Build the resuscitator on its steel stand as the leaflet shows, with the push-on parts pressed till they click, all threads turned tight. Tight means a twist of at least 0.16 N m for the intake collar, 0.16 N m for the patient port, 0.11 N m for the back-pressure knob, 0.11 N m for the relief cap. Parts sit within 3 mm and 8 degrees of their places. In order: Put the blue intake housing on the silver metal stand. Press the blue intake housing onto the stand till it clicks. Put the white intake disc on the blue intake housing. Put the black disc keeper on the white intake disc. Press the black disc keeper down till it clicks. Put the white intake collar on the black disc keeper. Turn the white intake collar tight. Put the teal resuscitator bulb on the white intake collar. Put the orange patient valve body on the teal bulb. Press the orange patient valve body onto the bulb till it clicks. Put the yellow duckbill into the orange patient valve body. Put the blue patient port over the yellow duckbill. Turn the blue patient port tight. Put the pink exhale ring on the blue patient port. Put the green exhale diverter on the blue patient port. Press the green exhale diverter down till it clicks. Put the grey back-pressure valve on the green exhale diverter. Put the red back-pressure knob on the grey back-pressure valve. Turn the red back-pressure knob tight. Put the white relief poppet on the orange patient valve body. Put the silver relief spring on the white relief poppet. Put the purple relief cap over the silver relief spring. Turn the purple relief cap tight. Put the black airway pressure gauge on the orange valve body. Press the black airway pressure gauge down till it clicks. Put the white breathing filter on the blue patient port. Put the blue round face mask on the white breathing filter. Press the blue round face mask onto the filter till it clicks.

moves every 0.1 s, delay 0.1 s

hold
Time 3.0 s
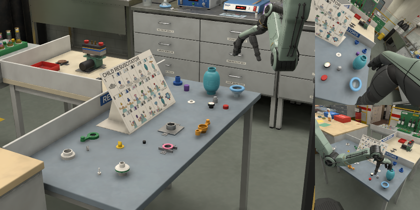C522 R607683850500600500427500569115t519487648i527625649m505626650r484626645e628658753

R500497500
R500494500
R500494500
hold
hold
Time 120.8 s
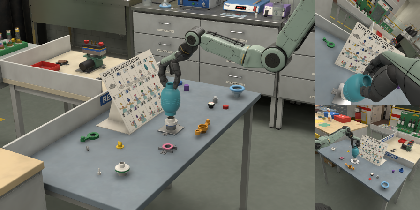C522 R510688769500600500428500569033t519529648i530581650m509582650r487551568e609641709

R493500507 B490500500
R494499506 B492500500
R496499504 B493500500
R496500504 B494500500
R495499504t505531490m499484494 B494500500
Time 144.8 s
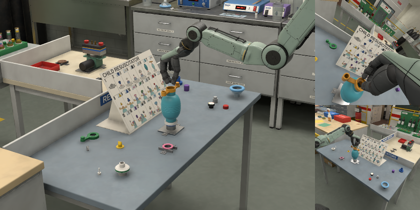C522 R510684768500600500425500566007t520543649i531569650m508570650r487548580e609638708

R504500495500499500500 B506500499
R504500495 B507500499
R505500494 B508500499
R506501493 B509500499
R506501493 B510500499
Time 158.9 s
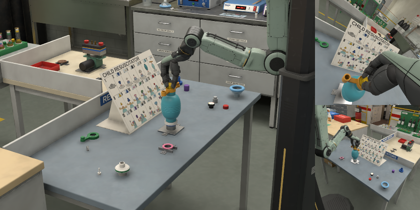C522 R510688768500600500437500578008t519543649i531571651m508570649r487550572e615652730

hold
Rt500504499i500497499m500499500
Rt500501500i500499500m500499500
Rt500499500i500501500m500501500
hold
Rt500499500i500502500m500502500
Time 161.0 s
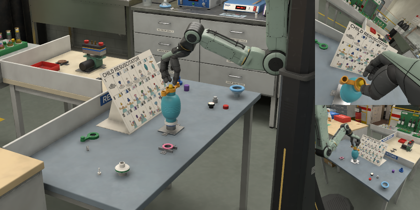C522 R511683769500600500437500578025t519534648i530578650m508578650r487548580e613652731

R503488544500501500500
R504491550
R505493552501501500500m500501500
R505494552501502500500
R505495552
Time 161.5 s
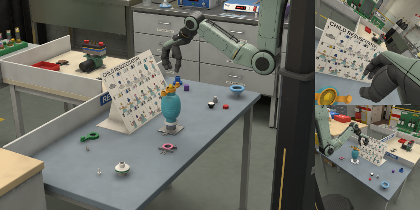C522 R513677795500600499438500579037t519528648i530584650m508584650r487548580e605652732

R505495551501502499500
R505495551
R504496552501502500500
R504496552
R505496551501502500500
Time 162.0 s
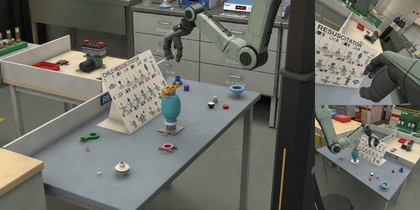C522 R516675824500600499441501580037t519528648i530584650m508585650r487548580e593651744

R505496551501502500500
R504496551501502500500
R504496551501502500500
R504496551501502500500
R504497551
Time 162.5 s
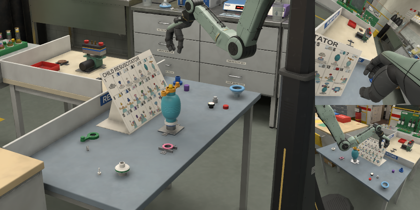C522 R518672852501600499443501582037t519528648i530584650m508585650r487548580e584646762

R505497551501502500500
R504497552
R504497551501502501500
R504498551
R504498551501502500500
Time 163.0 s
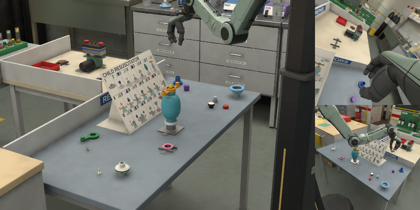C522 R521671881500600499446501584037t519528648i530584650m508585650r487548580e579636782

R503498548
R503499545501501500500
R503500541
R502501536
R501502531501501500500
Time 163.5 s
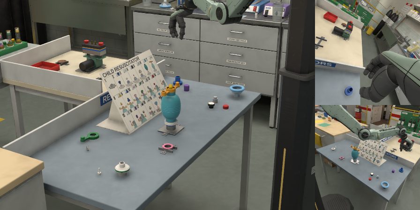C522 R524670907500600499447501585037t519528648i530584650m508585650r487548580e576619803

R501504524
R500505516
R499504507
hold
hold
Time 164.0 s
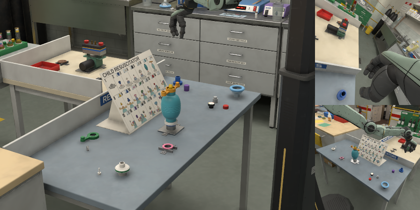C522 R525672916500600499448501585037t519528648i530584650m508585650r487548580e574604813

hold
hold
hold
R499502500
R499506500e500507499
R500511499e501515499
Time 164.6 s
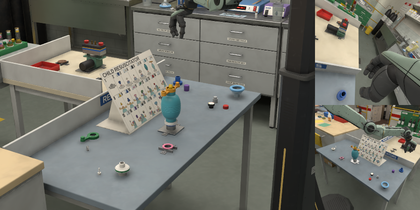C522 R524673916500600500448501585037t519528648i530584650m508585650r487548580e574605813

R500517499e501519499
R500520501e500520500
R500524500e500522500
R500528500e500521500
R500525500e500521500
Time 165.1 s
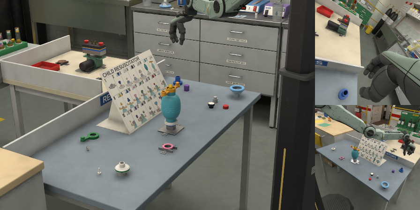C522 R524683916500600500448501585037t519528648i530584650m508585650r487548580e574615813

R500522500e500522500
R500521500e500523499
R500521500e500523499
R500523500e500522500
R500523500e500522500
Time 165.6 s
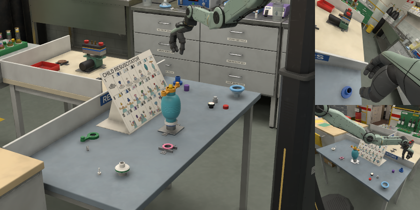C522 R524696916500600500448501585037t519528648i530584650m508585650r487548580e574627813

R500521500e500523499
R500520500e500523499
R500522500e500522500
R500523500e500522500
R500522500e500523499
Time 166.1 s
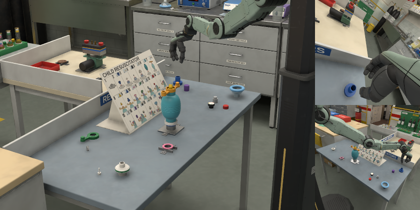C522 R524710916500600500448501585037t519528648i530584650m508585650r487548580e574642813

R500521500e500523499
R500522500e500522499
R500522500e500522499
R500519500e501523499
R500513500e501523498
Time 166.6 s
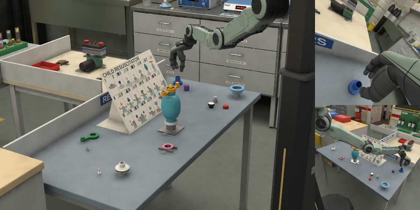C522 R524721916500600500448501585037t519528648i530584650m508585650r487548580e574652813

R500508500e500514499
Re500504500
hold
R500501499
hold
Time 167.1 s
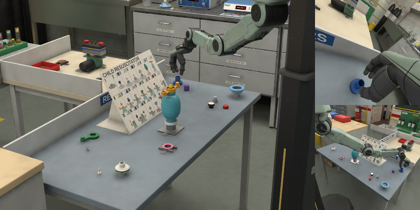C522 R524725916500600500448500585037t519528648i530584650m508585650r487548580e574658813

hold
R499506500
R498512500
R498515500
R499515500
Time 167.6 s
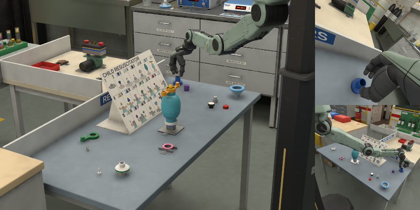C522 R524727916500600500448501585037t519528648i530584650m508585650r487548580e574657814

R500513500
R500511499
R500508500
R500505500
hold
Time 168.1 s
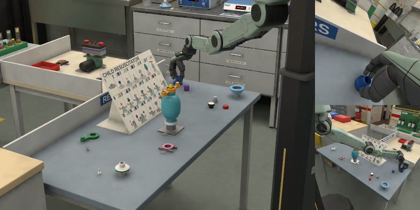C522 R524734916501600500448501585037t519528648i530584650m508585650r487548580e573653816

hold
Rt500501500i500498500m500498500
Rt500504500i500495500m500495500
Ri500495500
Rt500504500i500495500m500495500
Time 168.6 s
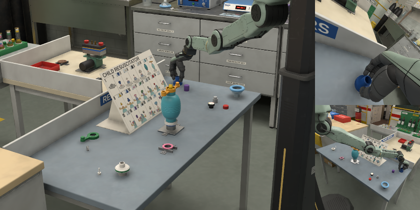C522 R524735916500600500448501585032t519530648i530581650m508582650r487548580e573653816

Rt500503500i500495500m500495500
Rt500503500i500495500m500495500
Rt500503500i500494500m500495500
Rt500504500i500494500m500495500
Rt500501500i500499500m500499500
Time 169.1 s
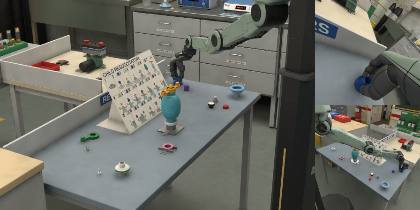C522 R524735916500600500448501585022t520533649i531574650m508575650r487548580e573653816

Rt500507499i500498499m500498499r500500499
Rt501513497i499496498m500496498r500500496
Rt501516496i499493498m499494497
Rt501514496i499493498r500500496
Rt501515496i499491497m499492497r500500497
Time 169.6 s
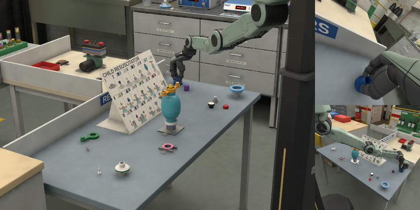C522 R524735916500600500448501585019t520536648i531574650m508574650r487549576e573653816

Rm500492497r500500497
Rr500500497
Rr500501497
hold
R500497500r500501497e500497500
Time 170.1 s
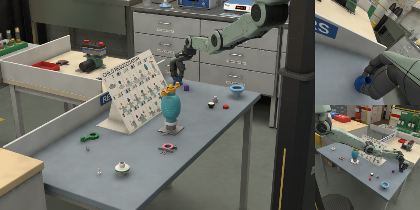C522 R524735916500600500448501585019t520535648i531573650m508574650r487549571e573653816

R500493500e500492500
R500488500e500487500
R500484500r500501498e500483500
R500480500e501485498
R500476499e502489496
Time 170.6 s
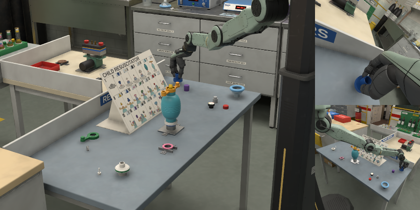C522 R524728916500600500448500585019t520535648i531573650m508574650r487550568e573648816

R500478499e501486497
R500480500e500481500
R500482500500500500500e500480500
R500481500e500481500
R500481500e500480500
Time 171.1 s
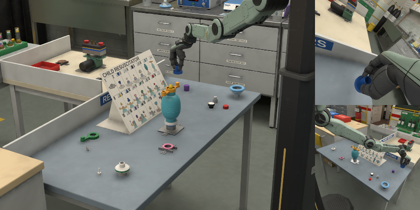C522 R524717916500600500448500585019t520535648i531573650m508574650r487551567e573639815

R500481500e500481500
R500481500e500482499
R500481500e500482499
R500482499e500481500
R500482499e500479500
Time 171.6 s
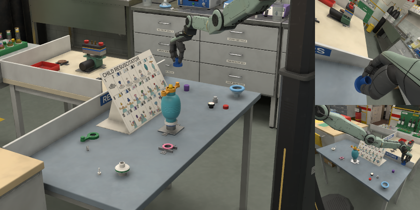C522 R524706916500600500448500585019t520535648i531573650m508574650r487551567e573629815

R500480500e500479500
R500480500e500480500
R500480500e500480500
R500480500e500481500
R500480500e500481500
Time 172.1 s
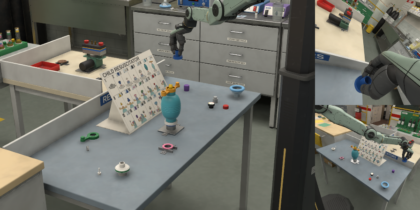C522 R524695916500600500448500585019t520535648i531573650m508574650r487551567e573618815

R500481500e500480500
R500482500e500480500
R500482500e500481500
R500481500e500482500
R500481500e500482500
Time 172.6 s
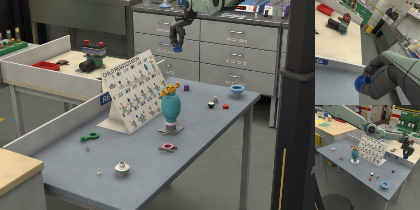C522 R524685916500600500448500585019t520535648i531573650m508574650r487551567e573607815

R500482499e500481500
R500482499e500478501
R500484500e499474503
R500488500e499478503
R500493500e500488501
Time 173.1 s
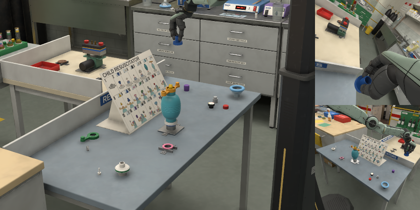C522 R524676916500600500448500585019t520535648i531573650m508574650r487551567e573595816

hold
hold
hold
hold
R499497497
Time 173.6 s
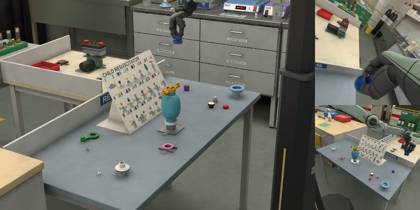C522 R524675916500600500448500585019t520535648i531573650m508574650r487551567e573592816

R499495493
R499495487500498500500
R498496481500497500500
R498497477500495500500
R498497470500492500500
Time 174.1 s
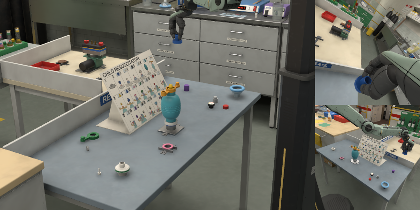C522 R523673909500600500445500584019t520535648i531573650m508574650r487551567e575604808

R497497465500490500500
R497498460499488500500
R496498453499484500500
R495499447499481500500
R495500446499479500500
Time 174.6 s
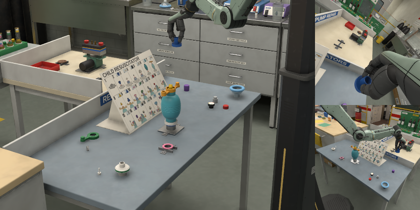C522 R521671887500600501427499568019t520535648i531573650m508574650r487551567e579621793

R495500446499477500500
R495500446498475500500
R494500446498474500500
R494500446499474500500
R495501446499473500500
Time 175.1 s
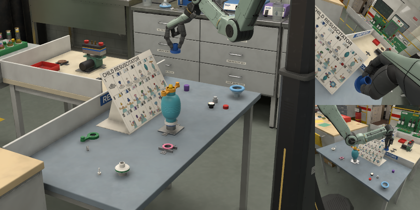C522 R518671857500600501405500530019t520535648i531573650m508574650r487551567e584632778

R495501446498473500500
R494501446498473500500
R494501446499473499500
R495501446499473499500
R495501446498474500500
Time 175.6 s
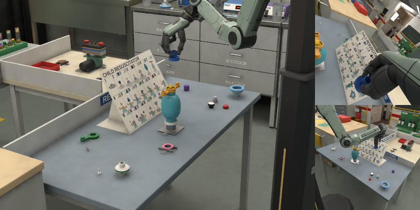C522 R515671827500600502402501480019t520535648i531573650m508574650r487551567e585637767

R494501446498475500500
R494502446499476500500
R494503446499477500500
R494503446498479500500
R495503446498481500500
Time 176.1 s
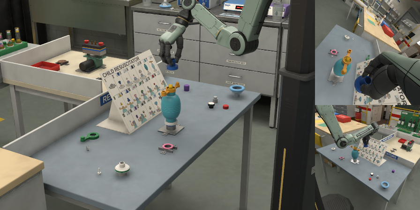C522 R512672798500600501421501439019t520535648i531573650m508574650r487551567e585640757

R495504447499482500500
R495505450499485500500t501516496i498491498m500493498r499501500
R495506457499490500500
R497509468499494500500
R498514483
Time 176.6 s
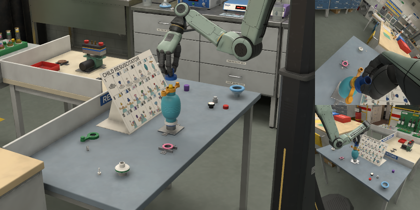C522 R510675770500600501441501419019t520536649i531573651m508574650r486552567e588642746

R499514495
R499507500499500500500
hold
R500500500
hold
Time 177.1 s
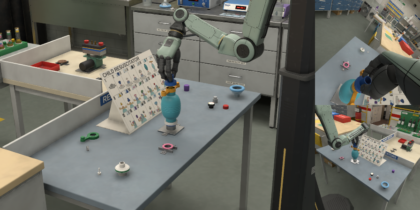C522 R510679769500600500441500419019t520535649i531573651m508574650r486552567e589643745

hold
R500503500
R500505499
R500506499
R500506500
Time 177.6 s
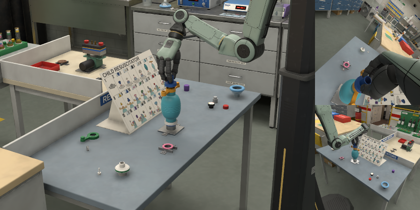C522 R510681768500600500441500419019t520535649i531573651m508574650r486552567e589643744

R500506500
R500505500
R500504500
R500504500
R500504500
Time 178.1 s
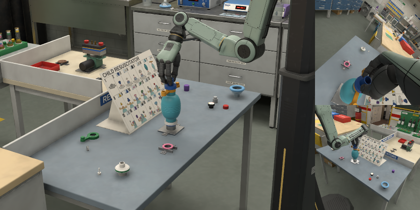C522 R510683768500600500441500419019t520535649i531573651m508574650r486552567e590643744

R500503500
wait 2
Rt501518495i498490497m500492497
R500501500t501522493i498488496m500490496
R500501500500502500500t501523492i498488495
R500501500500518500500
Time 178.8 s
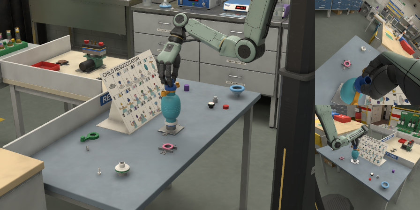C522 R510685768500600500440500420018t520536649i531572650m509574650r486552567e590643744

R500501500500536500500
R501501499500541500500
R501501499500540500500
R500501499501538501500
R499501500501534501500t504523493
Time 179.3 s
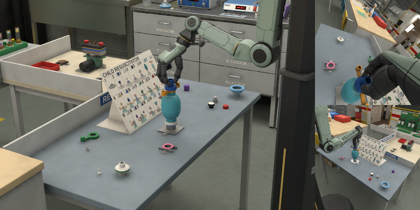C522 R510685768501600499404500471018t518536648i531572650m509574650r486552567e603645734

R500501500500531500500
R500501500500530500500
R500501499501529500500
R500501499501528500500
R500501500500527501500
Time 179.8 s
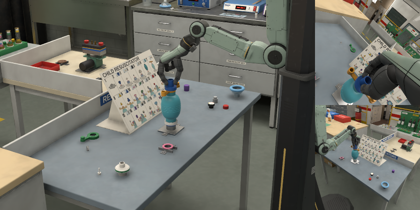C522 R510685768501600500404501528018t519535648i531572650m509574650r486552567e615644727

R500501500500527501500
R500501500500528500500
R499501499500528500500
R499501499500527500500
R499501500500529499500
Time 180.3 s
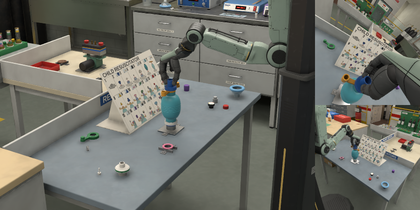C522 R510685768499600500431500572018t519535648i531572650m509574650r486552567e617644729

R499501500500532499500
R499501499500534499500
R499501499500537499500
R499501500500541499500
R499501500500533499500t502512497i499494498m499494498
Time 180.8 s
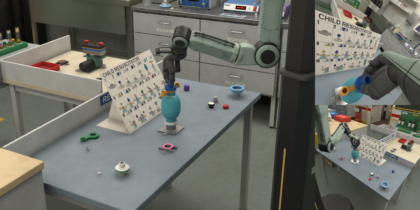C522 R510685768499600500488500599018t519536648i531572650m509574650r486552567e604645732

R499501500500516499500t500501500i500499500m500499500
Rt500499500i500501500m500501500
hold
R500501499t501500500i500501500m500501500
Rt500499500i500501500m500501500
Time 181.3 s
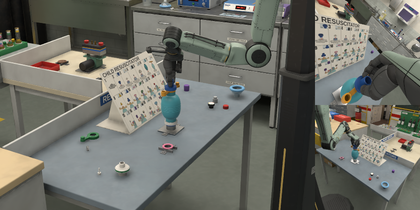C522 R510685769500600500511500599022t519533649i531574650m509575650r486552567e595644733

Rt500495500i500505500m500505500r500500501
Rt500495500i499508500m500507500r500498505
Rt501497500i499506500m499507499r501497508
Rt501501500m499502499r501497508
Rr500499507
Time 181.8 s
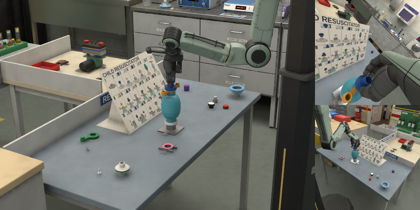C522 R510685768500600500510500599034t519529649i531581650m508583650r486549573e595644733

Rt500502500m500498500
Rr500500503
hold
hold
R500500500500482500500
R500500500500464500500
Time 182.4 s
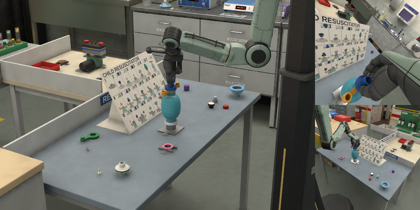C522 R509685768500600500510500599031t520531649i531581650m508581650r487548579e595644733

R502499500500460501500
R502499500500463501500
R501500500500466501500
R499500500500469501500
R499500500500472501500
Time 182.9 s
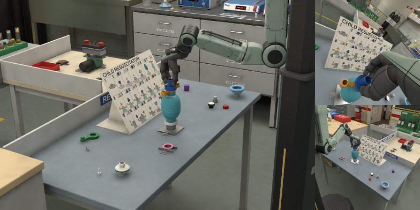C522 R510685768501600500446501584031t520531649i531581650m508581650r487548579e613644731

R501500500500473501500
R501499500500473501500
R501499500500474501500
R500500501500474501500
R500500501500473500500
